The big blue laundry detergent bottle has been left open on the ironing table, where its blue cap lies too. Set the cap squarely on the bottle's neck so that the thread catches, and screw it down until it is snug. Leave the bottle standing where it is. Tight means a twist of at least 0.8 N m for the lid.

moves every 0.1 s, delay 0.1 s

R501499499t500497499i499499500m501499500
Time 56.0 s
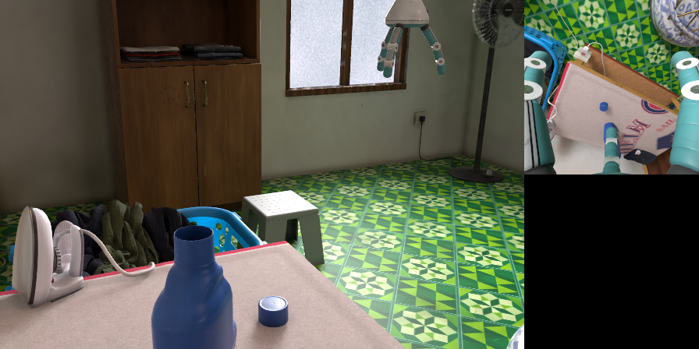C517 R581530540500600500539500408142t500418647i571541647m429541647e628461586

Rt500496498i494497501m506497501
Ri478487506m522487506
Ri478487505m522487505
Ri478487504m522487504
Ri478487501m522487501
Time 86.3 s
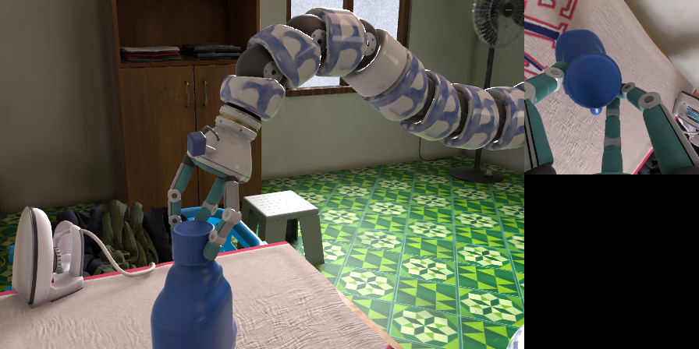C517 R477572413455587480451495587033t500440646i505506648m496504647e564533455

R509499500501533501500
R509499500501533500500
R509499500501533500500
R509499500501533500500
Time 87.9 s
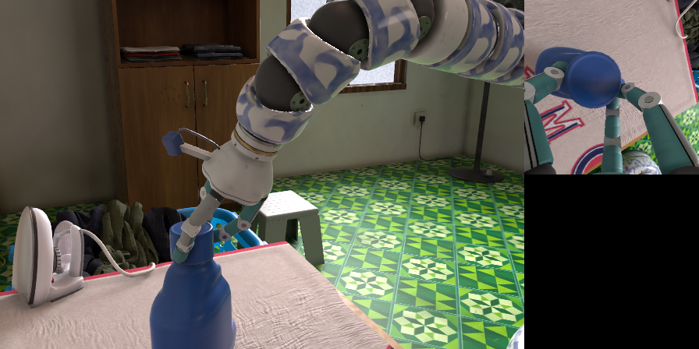C517 R484572412459587527547494588033t500439646i505506648m496504647e570508427

hold
Rt500530497i468479467m531480468
Rt500485498i500497496m499499496
R502499502t500482497i510503500m490504500
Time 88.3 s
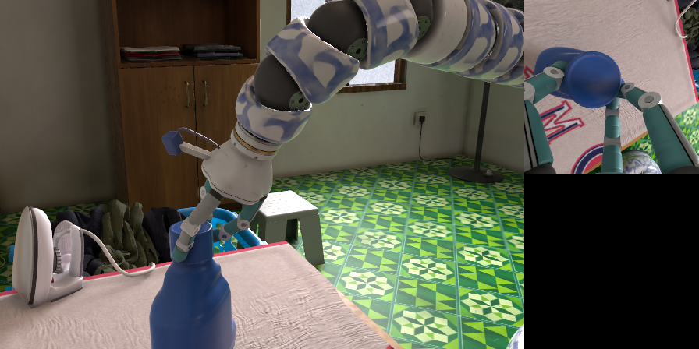C517 R483573412459587528547494588036t500432645i505503646m495501645e570508427

Rt500481496i510504500m491505500
Rt500487497i511506501m489508501
Rt500501502i506504500m493505501
Rt500509504
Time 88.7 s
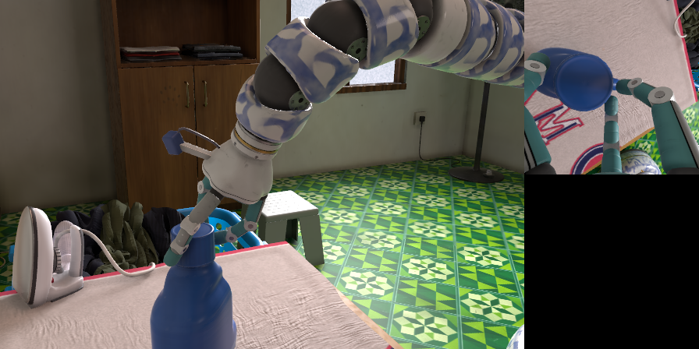C517 R484572412459587528547494588062t500418643i515508646m485508646e570508427

Rt500512504
hold
Rt500504501
hold
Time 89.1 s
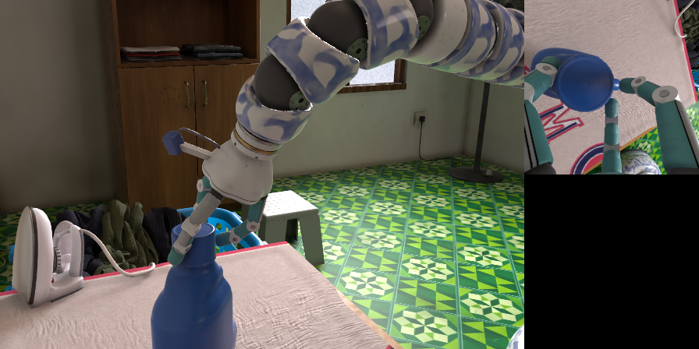C517 R484572412459587528547494588057t500429647i517510647m483510647e570508427

hold
R501500500t500499500
Rt500496500e498494501
R500499500500496500500t500492499
R500499500500492500500t500496500
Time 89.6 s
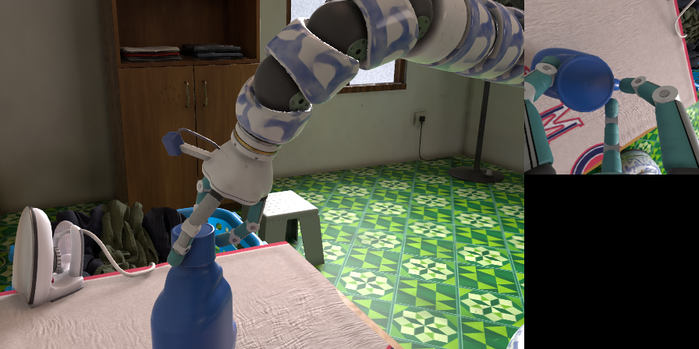C517 R483573412459587527546494589060t500424646i517510647m483510647e569507427

R499498500500488500500t500503500
R498498499500484500500t500507501
R498499501500480500500
R497499500500476500500t500503500
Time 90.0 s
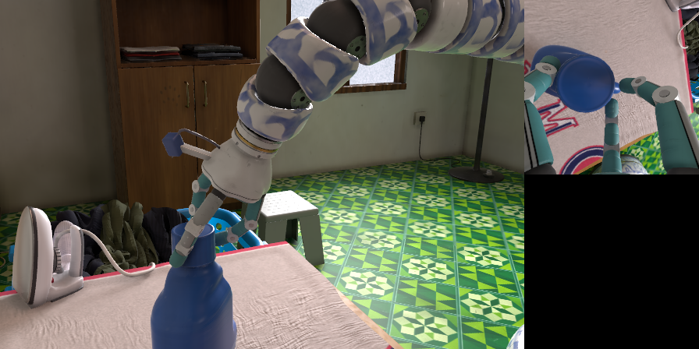C517 R482573413456587522533493594057t500429647i517510647m483510647e571499429

R497498499499472500500t500500499
R497500499500468500500t500498500
R495500499500465500500t500499500
R494501502500464501500t500501500
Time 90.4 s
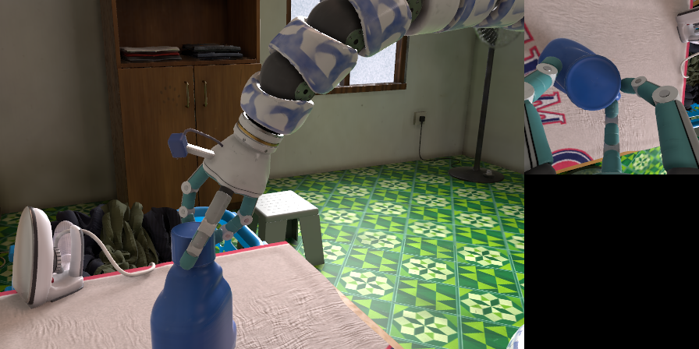C517 R481573411452587503496494600057t500429647i517510647m483510647e573493435

R493500502500464501500
R492498501500464501500
R492498501500464501500
R492498499500463501500
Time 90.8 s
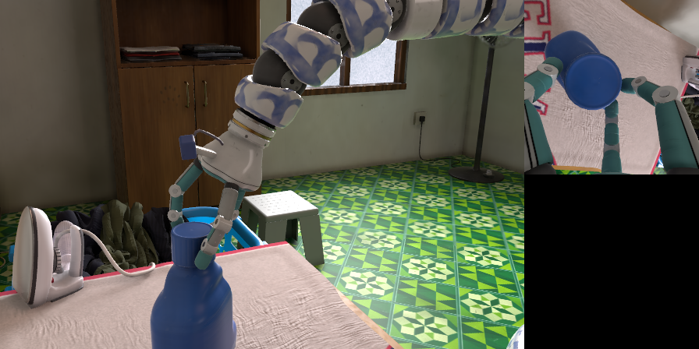C517 R478573411453587487462494592056t500430646i517510647m483510647e573496443

R492499499500463501500
R493499497500463500500
R493499496500463500500
R494499496499464500500
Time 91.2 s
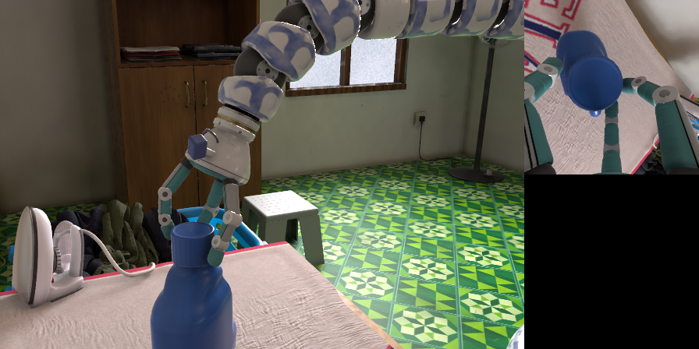C517 R476573410462587470429493570056t500430646i516510647m483510647e565495452

R494498496499466500500
R495498497499469500500
R498499498500477500500
hold
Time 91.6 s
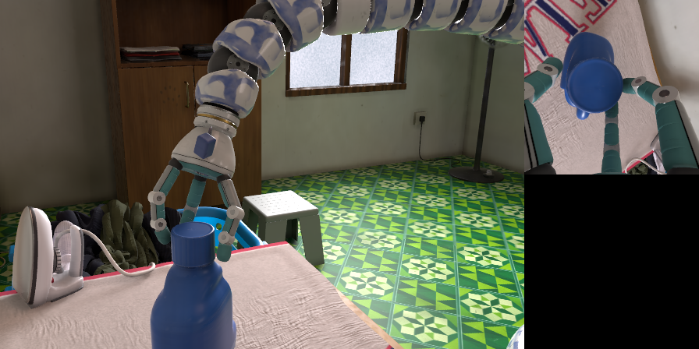C517 R474573408474587459410493543056t500430646i516510647m483510647e554495459

R501498499
R500497499499498500500
hold
hold
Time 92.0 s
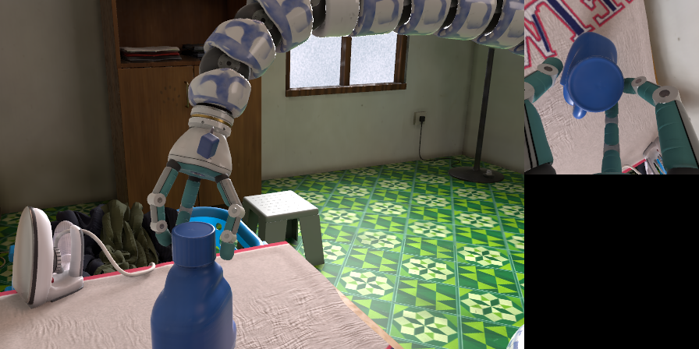C517 R474573408476587457408494538056t500430646i517510647m483510647e553496461

hold
R501499499
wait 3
Rt500514500i496497500m505497500
hold
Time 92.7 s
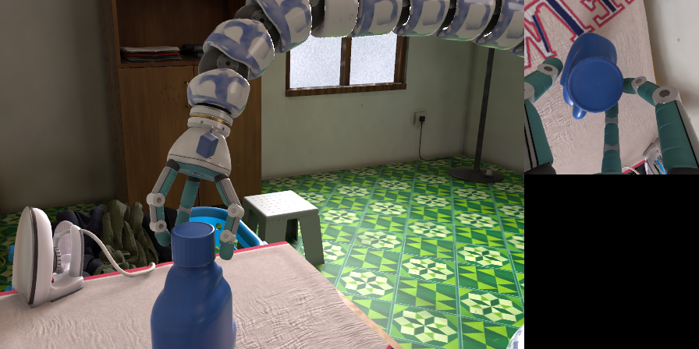C517 R474573408476587457408494538054t500433647i516510647m484509647e552496461

Rt500513500i496497500m505497500
Rt500504500i499499499m502499499
Rt500517499i483489489m517489489
Rt500532496i469481476m531481475
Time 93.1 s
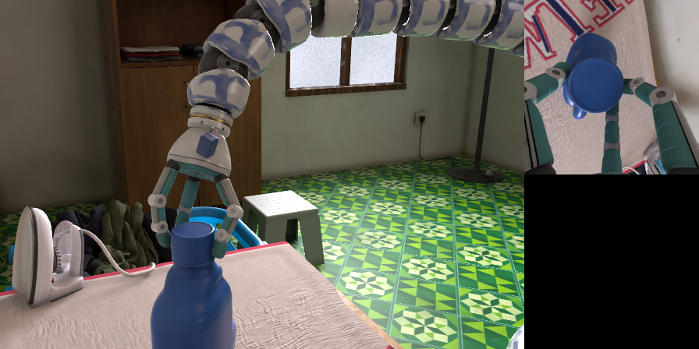C517 R474573408476587457408494538044t500441646i514509646m487508647e552496461

R501498500t500543491i462477464m538477463
Rt500543490i466478467m532477468
Rt500544490i473478472m524477474
Rt500542491i475477473m523476475
Rm522475475
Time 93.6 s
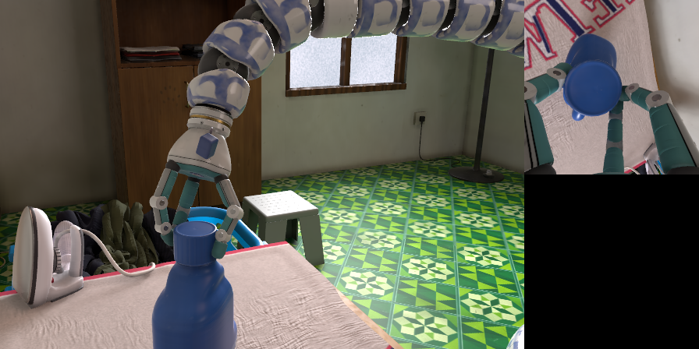C517 R474573408477587457408494538035t500442646i505508643m497508642e552496461

hold
R501498501500501501500
R502498501500506501500i476476473m521475476e510507493
R503498502500513501500e521516485
R505498503501521501500m520474476
R506498505501527500500e536519474
